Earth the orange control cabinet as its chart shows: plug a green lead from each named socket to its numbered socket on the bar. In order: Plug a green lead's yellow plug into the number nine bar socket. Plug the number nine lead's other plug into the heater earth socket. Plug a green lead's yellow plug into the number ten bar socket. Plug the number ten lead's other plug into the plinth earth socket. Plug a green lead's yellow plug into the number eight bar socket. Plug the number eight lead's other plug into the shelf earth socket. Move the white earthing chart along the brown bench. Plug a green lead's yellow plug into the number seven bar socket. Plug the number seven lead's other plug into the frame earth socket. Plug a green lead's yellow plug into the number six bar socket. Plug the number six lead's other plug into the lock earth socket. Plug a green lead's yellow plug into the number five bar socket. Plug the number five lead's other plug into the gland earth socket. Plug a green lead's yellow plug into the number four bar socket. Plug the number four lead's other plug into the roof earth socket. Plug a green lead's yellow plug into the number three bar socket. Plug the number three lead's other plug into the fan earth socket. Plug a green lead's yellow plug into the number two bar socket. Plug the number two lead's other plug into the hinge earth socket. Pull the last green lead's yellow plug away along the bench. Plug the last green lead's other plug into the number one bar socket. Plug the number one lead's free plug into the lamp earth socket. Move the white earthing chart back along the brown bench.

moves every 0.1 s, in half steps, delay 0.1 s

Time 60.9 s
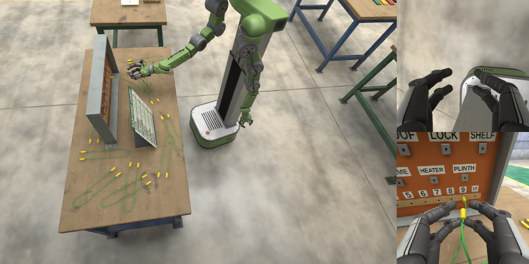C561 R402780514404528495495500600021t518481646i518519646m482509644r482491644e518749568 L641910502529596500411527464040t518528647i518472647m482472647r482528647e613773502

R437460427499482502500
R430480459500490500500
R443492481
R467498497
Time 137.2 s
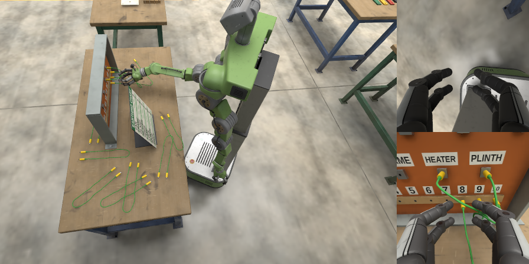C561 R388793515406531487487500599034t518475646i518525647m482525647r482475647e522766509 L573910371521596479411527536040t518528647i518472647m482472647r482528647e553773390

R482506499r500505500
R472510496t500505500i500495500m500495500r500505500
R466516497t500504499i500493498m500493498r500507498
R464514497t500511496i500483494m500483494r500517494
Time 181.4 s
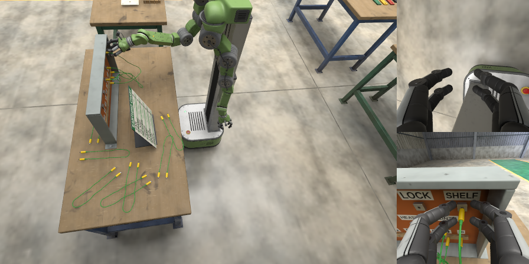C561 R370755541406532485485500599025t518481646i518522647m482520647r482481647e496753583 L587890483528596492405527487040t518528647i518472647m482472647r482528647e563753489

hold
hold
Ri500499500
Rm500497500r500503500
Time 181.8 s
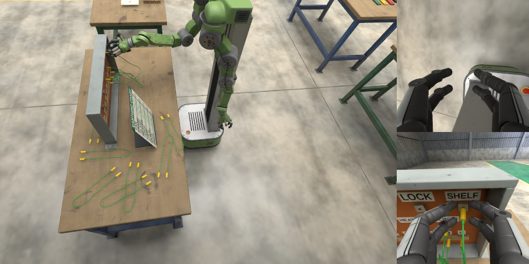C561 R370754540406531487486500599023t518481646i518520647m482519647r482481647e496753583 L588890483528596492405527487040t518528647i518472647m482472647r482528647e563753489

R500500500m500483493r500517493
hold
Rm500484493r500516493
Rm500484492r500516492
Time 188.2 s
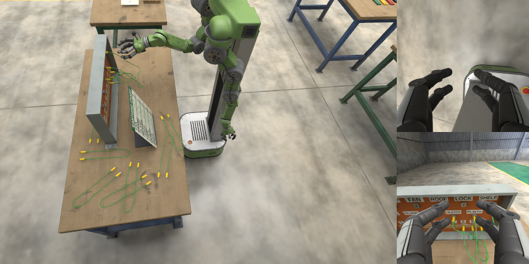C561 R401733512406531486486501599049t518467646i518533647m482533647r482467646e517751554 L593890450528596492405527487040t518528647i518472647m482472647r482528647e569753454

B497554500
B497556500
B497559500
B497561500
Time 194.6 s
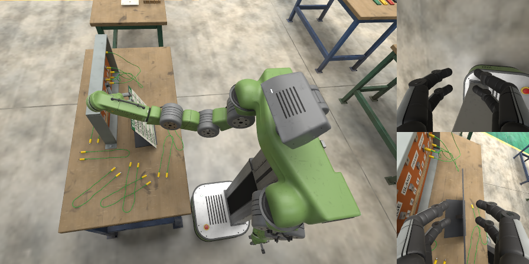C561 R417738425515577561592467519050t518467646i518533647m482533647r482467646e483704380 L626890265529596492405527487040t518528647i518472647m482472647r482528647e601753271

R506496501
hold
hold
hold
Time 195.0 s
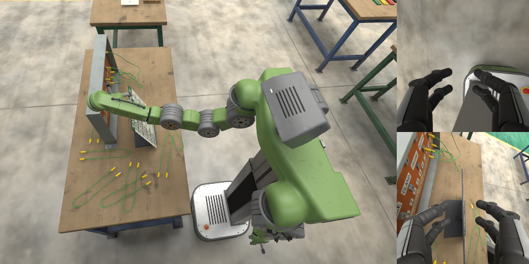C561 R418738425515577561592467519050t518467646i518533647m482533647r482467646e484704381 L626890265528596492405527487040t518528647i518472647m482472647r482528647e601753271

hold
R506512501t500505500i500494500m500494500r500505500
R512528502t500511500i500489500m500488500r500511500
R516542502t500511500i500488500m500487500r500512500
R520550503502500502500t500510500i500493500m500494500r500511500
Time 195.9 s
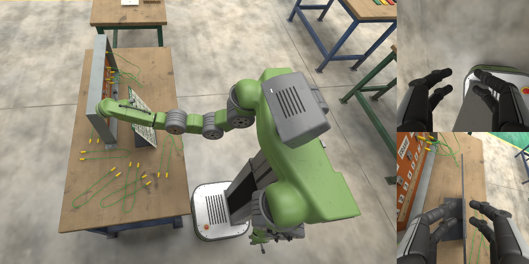C561 R423753426515577562593467518021t518481646i518518646m482517646r482482646e490718380 L626890265528596492405527487040t518528647i518472647m482472647r482528647e601753271

R508520501t500507498i500490497m500491497r500510497
R504506501t500495502i500508503m500509503r500493503
Rm500509503
Rt500495502i500509503m500511503
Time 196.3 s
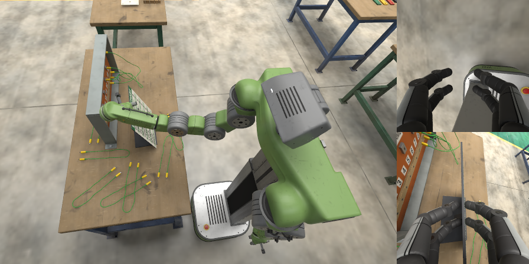C561 R424757427515577562593467518016t518483646i518515646m482516646r482485646e491720381 L626890265528596492405527487040t518528647i518472647m482472647r482528647e601753271

Rt500501501i500499501m500499501r500501501
Rt500504500i500495500m500494499r500504500
Rt500505500i500494499m500493499
Rt500505500i500494499m500494499r500505500
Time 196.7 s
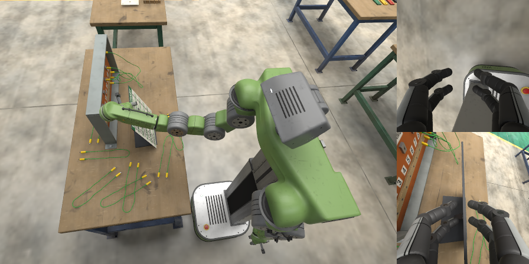C561 R424757427515577562593467518014t518485647i518515647m482516647r482486646e491720381 L626890265529596492405527487040t518528647i518472647m482472647r482528647e601753271

Rt500505500i500495500m500495500
Rt500505500i500496500m500495500r500504500
Rt500505500i500501500m500499500r500505500
Rt500505500m500501500
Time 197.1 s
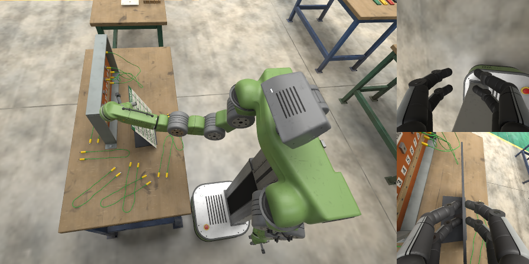C561 R424757427515577562593467518003t518491647i518511647m482511647r482490646e491720381 L626890265528596492405527487040t518528647i518472647m482472647r482528647e601753271

Rr500505500
Rt500506497i500489496m500489496r500508496
Rt500516490i500472486m500471485r500523486
Rt500526482i500460473m500458471r500535473
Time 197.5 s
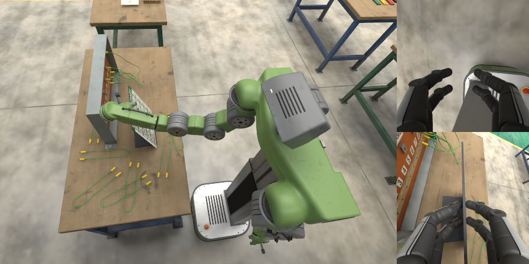C561 R424757427515577562593467518000t518495646i518511646m482511647r482495646e491720381 L626890265529596492405527487040t518528647i518472647m482472647r482528647e601753271

Rt500528480i500459470m500457468r500537470
Ri500460471m500459469
R500498498500500498500r500537471
R500496498501504490500t500527481
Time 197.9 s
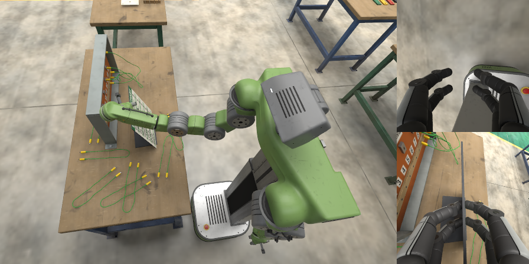C561 R424757427516577562592467518000t518496645i518509646m482509646r482496645e490719381 L626890265528596492405527487040t518528647i518472647m482472647r482528647e601753271

R498496498502508482500
R498490500505510478500
R500482500505508478500
R502470498502506484500
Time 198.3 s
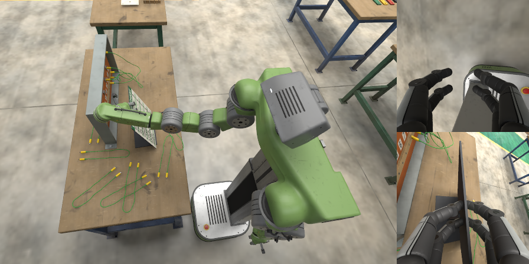C561 R424756427530572563587453512000t518496645i518509646m482509646r482496645e482710381 L626890265529596492405527487040t518528647i518472647m482472647r482528647e601753271

R504462499501504490500e478462501
R504462497501502494500t500525483i500459469m500459469r500536473e486476500
R504472497e492488501
R503484496
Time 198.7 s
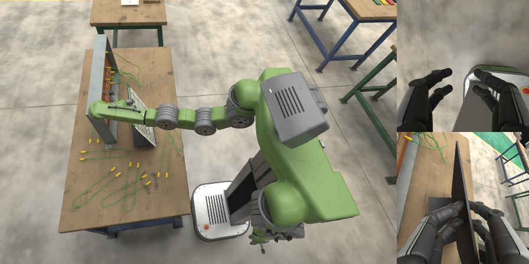C561 R424750427535570562585449510000t518497644i518510646m482509646r482496645e479705381 L626890265529596492405527487040t518528647i518472647m482472647r482528647e602753271

hold
hold
hold
hold
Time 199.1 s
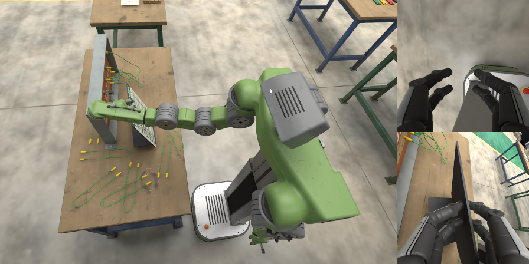C561 R424750426535570562585449510000t518497644i518510646m482509646r482496645e479705381 L626890265529596492405527487040t518528647i518472647m482472647r482528647e602753271

hold
R506494499
R508492497
R506494497500500498500
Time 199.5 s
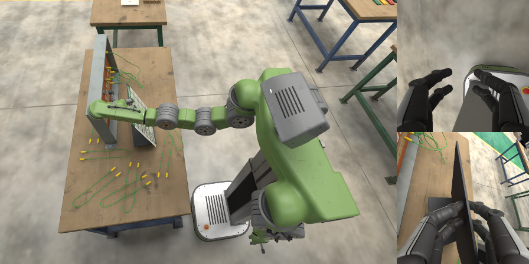C561 R424750426535570562585449510000t518497644i518510646m482509646r482496645e480705381 L626890265529596492405527487040t518528647i518472647m482472647r482528647e602753271

Rt500525484i500458468m500458468
hold
hold
B500499500
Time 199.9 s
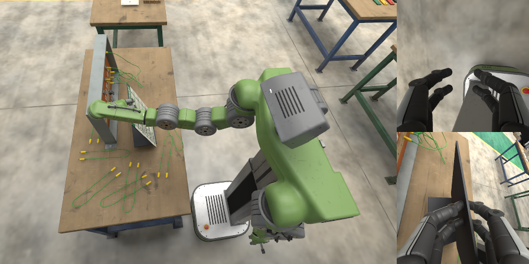C561 R424750426535570562585448510000t518497645i518510646m482509646r482496645e479705381 L626890265529596492405527487040t518528647i518472647m482472647r482528647e602753271

B498494500
B496488500
B494481500
B492475500
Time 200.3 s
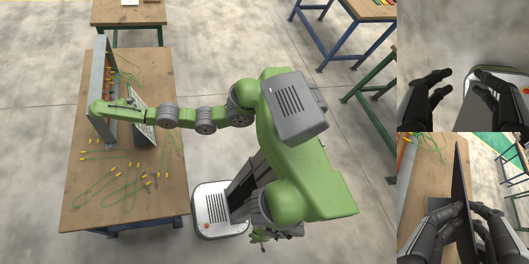C561 R425749431535570563585448510000t518497645i518510646m482509646r482496645e480705385 L627890271529596493405527487040t518528647i518472647m482472647r482528647e603753276

Ri500458467m500458467r500535474 B490469500
B489463500
B487458500
B486453500
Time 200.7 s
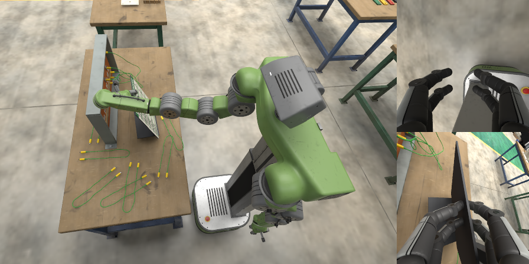C561 R428749446535570563585448510000t518497645i518510646m482509646r482496645e483705401 L630890285529596492405527487040t518528647i518472647m482472647r482528647e605753291

B484449500
B483445500
B482441500
B482439500
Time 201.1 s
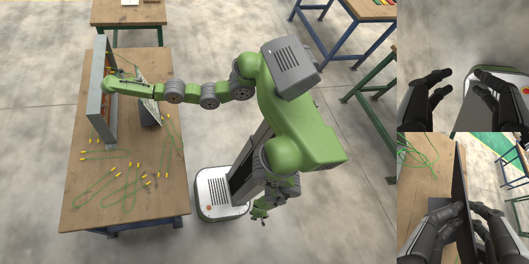C561 R432749470535570562585448510000t518497645i518510646m482509646r482496645e487705425 L634890309529596492405527487040t518528647i518472647m482472647r482528647e609753315

B481436500
Rt500524484 B480435500
B479433500
B479434500
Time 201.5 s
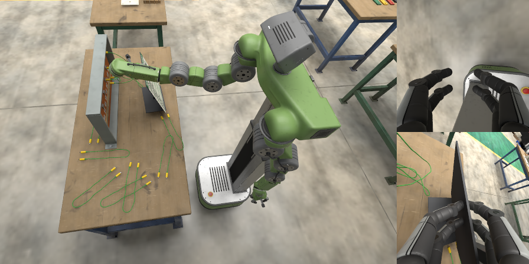C561 R436750499535570562585448510000t518496645i518510646m482509646r482496645e492705453 L638890338529596492405527487040t518528647i518472647m482472647r482528647e614753344

B480434500
B480435500
B480437500
Rt500524485i500457466r500535475 B481439500
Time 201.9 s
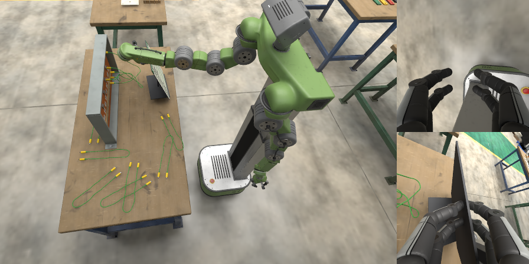C561 R441750528535570562585448510000t518496645i518510646m482509646r482496645e497705482 L643889367529596492405527487040t518528647i518472647m482472647r482528647e619753372

B482441500
B483445501
B485450501
B486454500
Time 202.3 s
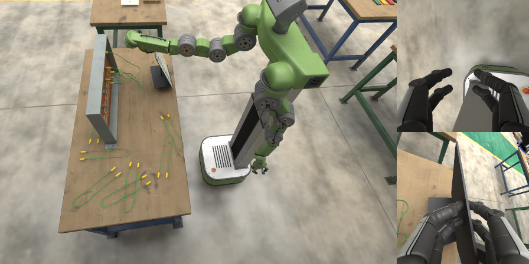C561 R445750552535570562585448510000t518496645i518509646m482509646r482496645e501705506 L648889391529596492405527487040t518528647i518472647m482472647r482528647e623753397

B487458500
B489464500
B491470500
B493476500
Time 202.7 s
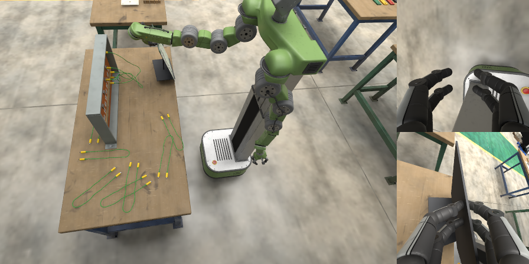C561 R448750569535570562585448510000t518496645i518509646m482509646r482496645e503705523 L650889408528596492405527487040t518528647i518472647m482472647r482528647e626753413

B495482500
B497489500
hold
hold
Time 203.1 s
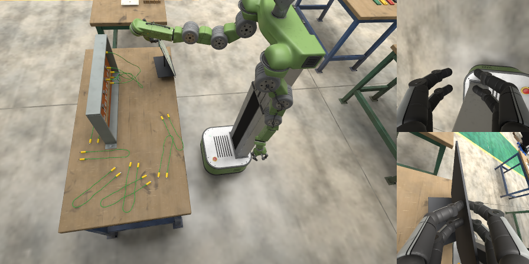C561 R449750574535570562585448510000t518496645i518509646m482509646r482496645e504705528 L651889413529596492405527487040t518528647i518472647m482472647r482528647e627753419

hold
hold
Rt500523485i500457464m500458466r500534476
hold
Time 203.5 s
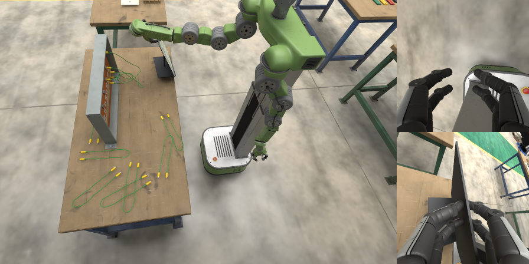C561 R449750573535570563585448510000t518496645i518509646m482509646r482496645e504705528 L651890412529596492405527487040t518528647i518472647m482472647r482528647e627753418

R504496503
hold
hold
hold
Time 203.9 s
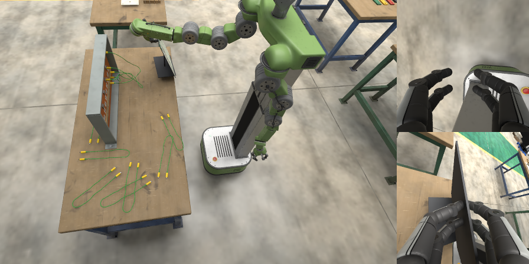C561 R449750574535570562585448510000t518496645i518509646m482509646r482496645e504705528 L651890413529596492405527487040t518528647i518472647m482472647r482528647e627753418

R500494502500490498500
R496494512500478498500
R492496529500466500500
R486496543500456500500
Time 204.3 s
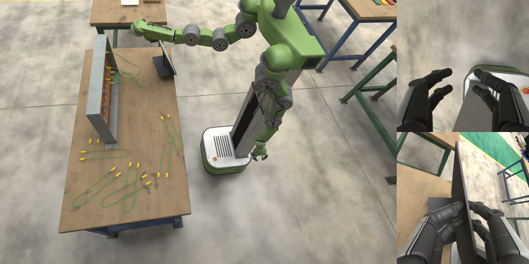C561 R447750577526570567583448523000t518496645i518509646m482509646r482496645e508710528 L651890413529596492405527487040t518528647i518472647m482472647r482528647e627753418

R481494552500454498500
R476494557500452498500
R476494561502452500500
R475496563502452500500
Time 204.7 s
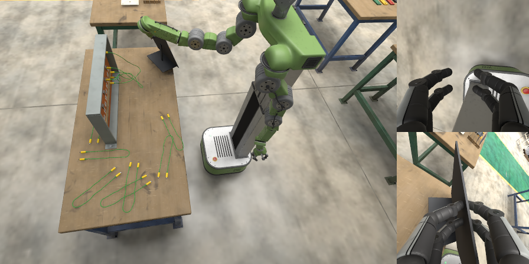C561 R441750589502570571570448549000t518496645i518509646m482509646r482495645e515719532 L651890413529596492405527487040t518528647i518472647m482472647r482528647e627753418

R475494565500452500500
R477496566500452500500
R479504566502452500500
R480512562502452500500
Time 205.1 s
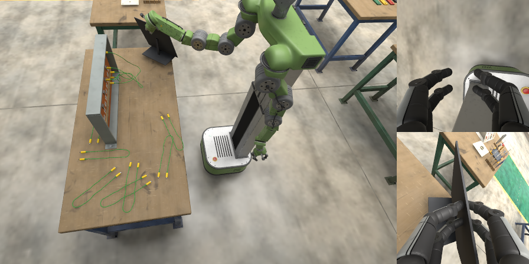C561 R434751605475570567546448572000t518496645i518509646m482508646r482495645e521724539 L651890413529596492405527487040t518528647i518472647m482472647r482528647e627753418

R483518552500456500500
R488516541500462502500
R496516528502470502500
R500514514500478502500
